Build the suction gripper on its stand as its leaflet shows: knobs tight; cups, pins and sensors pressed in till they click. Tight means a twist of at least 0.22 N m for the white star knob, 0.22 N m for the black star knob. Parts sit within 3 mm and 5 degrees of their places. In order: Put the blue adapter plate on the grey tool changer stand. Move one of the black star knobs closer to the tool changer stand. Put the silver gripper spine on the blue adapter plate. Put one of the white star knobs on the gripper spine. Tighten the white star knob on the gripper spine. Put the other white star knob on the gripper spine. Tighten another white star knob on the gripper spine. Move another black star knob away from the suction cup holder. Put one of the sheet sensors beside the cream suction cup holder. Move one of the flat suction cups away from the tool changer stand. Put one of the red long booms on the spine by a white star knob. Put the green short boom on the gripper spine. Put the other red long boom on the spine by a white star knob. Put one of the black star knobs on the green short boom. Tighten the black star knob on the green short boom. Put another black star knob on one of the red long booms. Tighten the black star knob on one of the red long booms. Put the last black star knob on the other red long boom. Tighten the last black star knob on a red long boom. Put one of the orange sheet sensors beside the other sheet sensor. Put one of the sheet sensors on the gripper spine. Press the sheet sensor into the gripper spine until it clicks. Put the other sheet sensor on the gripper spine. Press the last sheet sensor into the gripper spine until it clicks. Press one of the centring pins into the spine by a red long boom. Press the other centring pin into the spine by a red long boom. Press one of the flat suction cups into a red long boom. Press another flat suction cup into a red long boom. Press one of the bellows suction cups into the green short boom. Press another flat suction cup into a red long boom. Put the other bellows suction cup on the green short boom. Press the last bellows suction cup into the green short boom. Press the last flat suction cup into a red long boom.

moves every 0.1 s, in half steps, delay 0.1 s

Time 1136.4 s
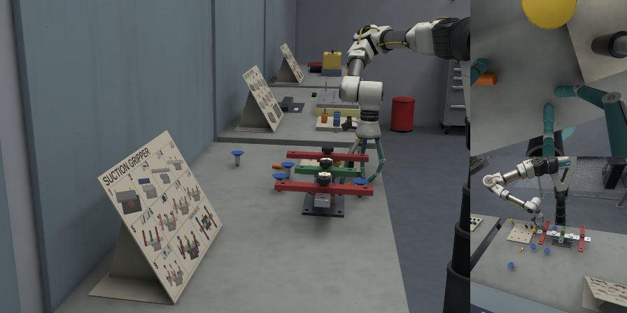C516 R609651698498600499588502548072t500404699i514508700m486508699e627542778

R521478490495496509500
R524486488495494509500
R522496489
R515504492498496504500
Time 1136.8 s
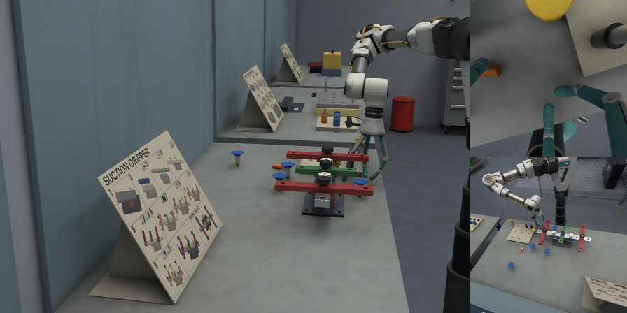C516 R612649697494600497587507550072t500404699i514508700m486508699e630541780

R510508494
R506510496
R504506497
hold
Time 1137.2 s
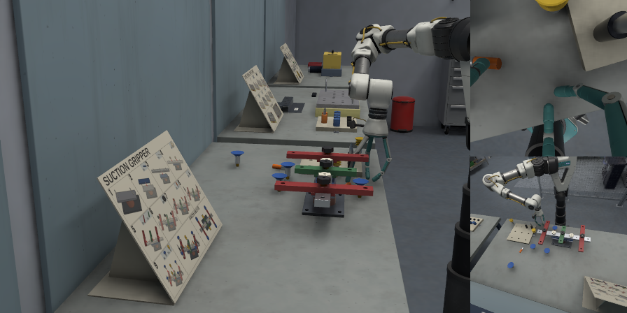C516 R613650696492600496586509551072t500404699i514508700m486508699e630542779

Rt500500501
Rt500501501
Rt500502502
hold
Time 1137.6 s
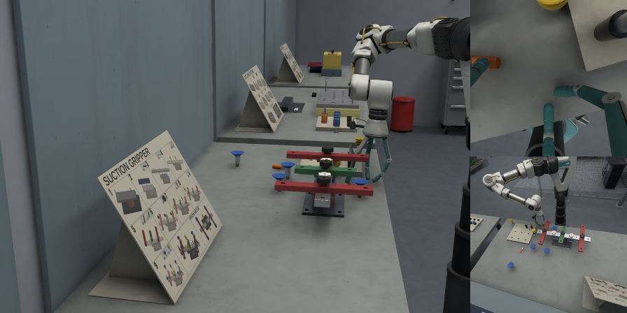C516 R613650696492600495586509551073t500403700i514508700m486508699e630542779

Rt500502501
Rt500501500
R504500502t500499499
R508500506
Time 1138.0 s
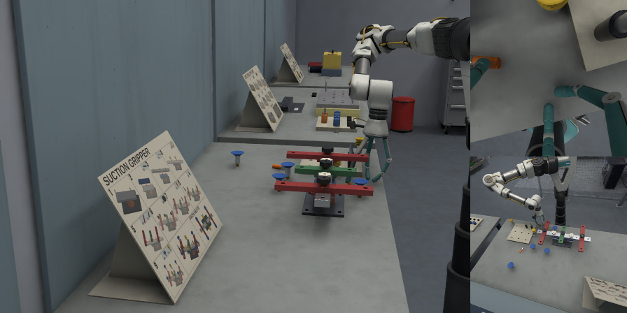C516 R613650696492600495585509551072t500404700i514508700m486508699e630542780

R512500513
R515500514t500501500
R516498517t500501500
R516498517
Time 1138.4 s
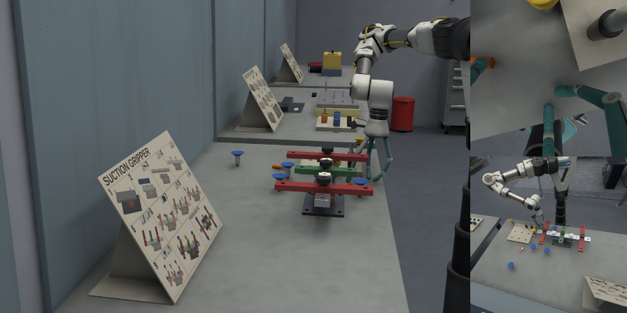C516 R615650699492600496585509551073t500402699i514508700m486508699e633541781

R516498517
R516498517t500500499
R514498516
R514498516
